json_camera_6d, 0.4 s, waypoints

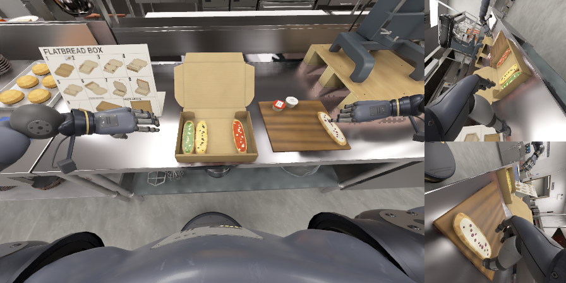R 547 -93 612, -7 -1 100, -99 9 -7, 46, tips 15 5 125, 15 88 126, 6 44 74, -10 40 66, -21 39 60. L -242 -31 488, 7 11 99, -97 25 4, 96, tips 15 12 123, 21 -101 126, 4 -106 126, -13 -107 121, -28 -104 102. Base. Head -4 57. Camera 538, 0 -55 -84
{"right": {"position": [0.547, -0.093, 0.612], "rotation": [0.093, 0.996, 0.017, -0.993, 0.094, -0.072], "gripper": 0.046, "thumb": [0.015, 0.005, 0.125], "index": [0.015, 0.088, 0.126], "middle": [0.006, 0.044, 0.074], "ring": [-0.010, 0.040, 0.066], "little": [-0.021, 0.039, 0.060]}, "left": {"position": [-0.242, -0.031, 0.488], "rotation": [0.245, 0.961, -0.126, -0.967, 0.252, 0.043], "gripper": 0.096, "thumb": [0.015, 0.012, 0.123], "index": [0.021, -0.101, 0.126], "middle": [0.004, -0.106, 0.126], "ring": [-0.013, -0.107, 0.121], "little": [-0.028, -0.104, 0.102]}, "base": [0.000, 0.000, 0.000], "head": [-0.071, 0.994]}

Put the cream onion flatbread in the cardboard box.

{"right": {"position": [0.546, -0.063, 0.656], "rotation": [0.093, 0.996, 0.015, -0.993, 0.094, -0.070], "gripper": 0.046, "thumb": [0.015, 0.005, 0.125], "index": [0.015, 0.089, 0.126], "middle": [0.006, 0.044, 0.074], "ring": [-0.010, 0.040, 0.065], "little": [-0.022, 0.039, 0.059]}, "left": {"position": [-0.242, -0.032, 0.488], "rotation": [0.245, 0.961, -0.126, -0.967, 0.252, 0.043], "gripper": 0.096, "thumb": [0.015, 0.012, 0.123], "index": [0.021, -0.105, 0.125], "middle": [0.004, -0.106, 0.126], "ring": [-0.013, -0.107, 0.121], "little": [-0.029, -0.105, 0.102]}, "base": [0.000, 0.000, 0.000], "head": [-0.070, 0.994]}
